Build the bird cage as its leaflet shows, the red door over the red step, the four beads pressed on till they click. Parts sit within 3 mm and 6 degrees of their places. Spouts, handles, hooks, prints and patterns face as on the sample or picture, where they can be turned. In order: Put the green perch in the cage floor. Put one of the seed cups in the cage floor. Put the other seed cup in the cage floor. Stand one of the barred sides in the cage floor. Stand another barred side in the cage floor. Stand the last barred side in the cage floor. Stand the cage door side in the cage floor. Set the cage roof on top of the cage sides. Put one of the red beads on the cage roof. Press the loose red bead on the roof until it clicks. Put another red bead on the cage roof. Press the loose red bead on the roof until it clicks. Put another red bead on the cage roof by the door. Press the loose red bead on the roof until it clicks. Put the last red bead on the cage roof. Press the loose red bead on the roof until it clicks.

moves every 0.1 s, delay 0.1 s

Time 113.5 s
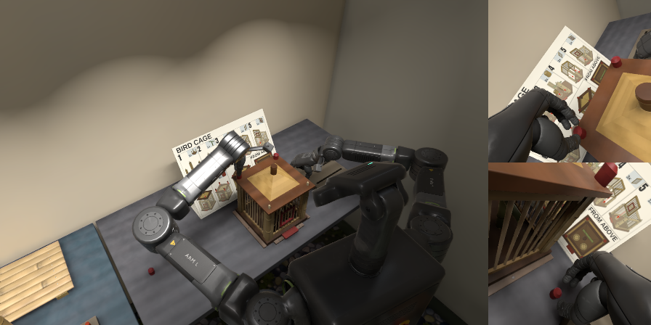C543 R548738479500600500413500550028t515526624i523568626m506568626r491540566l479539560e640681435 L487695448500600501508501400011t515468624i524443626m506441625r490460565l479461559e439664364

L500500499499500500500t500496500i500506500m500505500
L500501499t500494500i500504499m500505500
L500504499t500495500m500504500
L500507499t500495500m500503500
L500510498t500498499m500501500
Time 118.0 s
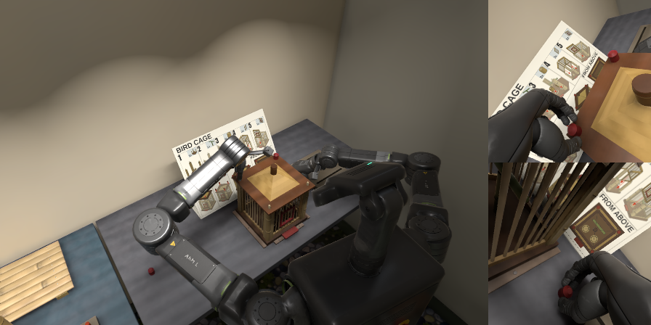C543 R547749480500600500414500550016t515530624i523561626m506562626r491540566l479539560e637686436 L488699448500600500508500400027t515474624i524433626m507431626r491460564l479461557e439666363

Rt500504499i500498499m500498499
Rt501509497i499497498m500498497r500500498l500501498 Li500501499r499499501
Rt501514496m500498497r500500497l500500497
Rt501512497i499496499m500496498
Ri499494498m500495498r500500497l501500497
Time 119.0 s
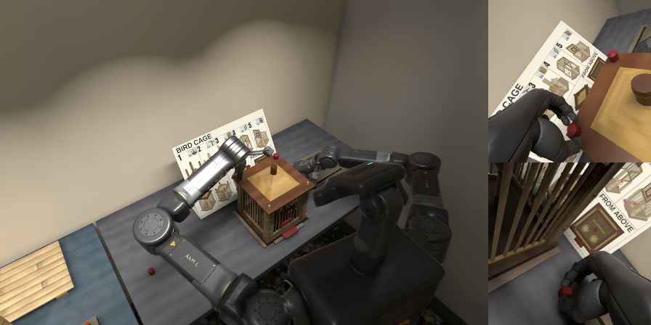C543 R547749480500600500414500551013t515532624i524559625m506559625r491540560l479540554e637686436 L488699448500600500508500400027t515474624i523433625m506432626r490460566l479461559e439666364

R499494498 L491482491500498500500
R499488498 L483485484500496500500
R500478496500501500500r499501498l500501499 L473496475500494500500
R500469493500503500500e504485500 L465509468500493500500
R500460487500506500500 L459520464500492500500
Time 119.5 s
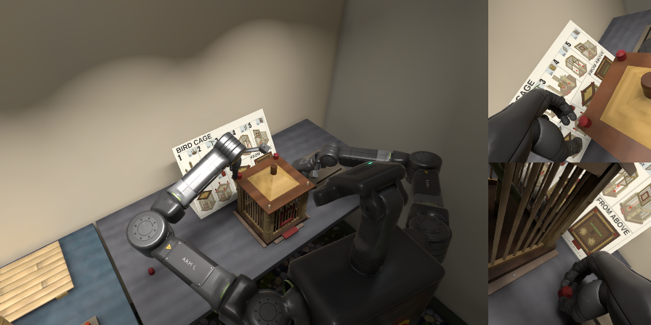C543 R547745480500600500414500551013t515531624i523559625m506559625r490541557l479540552e638685436 L482694443499600500512500401027t515474624i523433625m506432626r490460566l479461559e436664359

R499455481500508499500r500502499l500501499 L458523462500492500500e476513453
R499453478500510499500 L458524462500492500500e479512451
R500453478500510500500 L458523462500491500500e483512451
R500453478500511500500 L458523462500491500500e486512449
R500454478500510500500 L459523462500491500500e490511450
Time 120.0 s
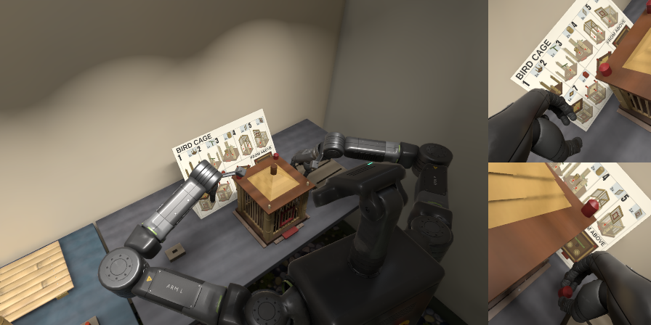C543 R546725472500600500421500562013t515531624i523559625m506559625r490543556l478542551e641676435 L462704425500600500526500403027t515474624i523433625m506432626r490460566l479461559e425670336

R500453477500510500500 L459522463499492500500e493508450
R500454476499511500500 L459523463499492500500
R500457473499513500500 L458523463500492500500
R500461470500514500500 L459523462500491500500
R500469466500515500500 L458522462500491500500
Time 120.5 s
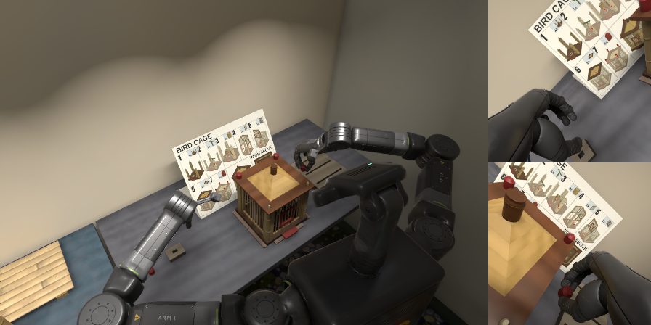C543 R547703461500600500434500575013t515531624i523559625m506559625r490543556l478542551e641667435 L443716407500600500539500408027t515474624i523433625m506432626r490460566l479461559e422674311

R500477464500516500500 L459522462500491500500
R500486464499517500500e483481504 L458523462500491500500
R500491466500516500500e482481504 L459523463500492501500
R501496472500514499500 L463524467500493501500
R501499478500510499500 L470524473500494500500
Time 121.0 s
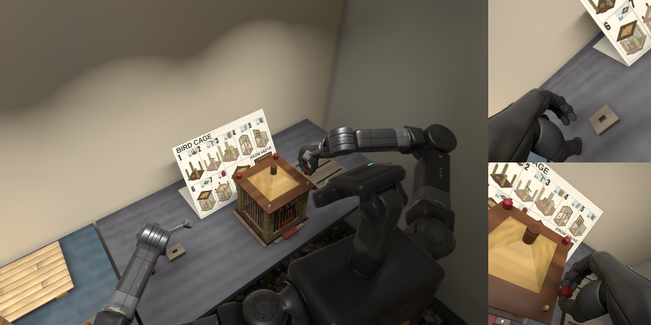C543 R546693444499600500456499590013t515531624i523559625m506559625r490543556l478542551e635658436 L422728389500600500552500415027t515474624i523433625m506432626r490460566l479461559e426675290

R501504487499506500500 L482523483499496500500
R501508494499503500500 L491518492
L499509499500499500500
R501503500 L501503500
hold
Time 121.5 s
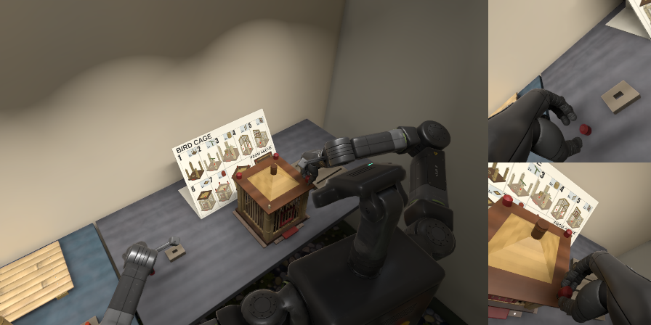C543 R546695438500600500466500594013t515531624i523559625m506559625r490543556l478542551e631657438 L413737381500600499557499418027t515474624i523433625m506432626r490460566l479461559e428675283

hold
hold
hold
hold
R503500501i499495499m500496499 L502498502
hold
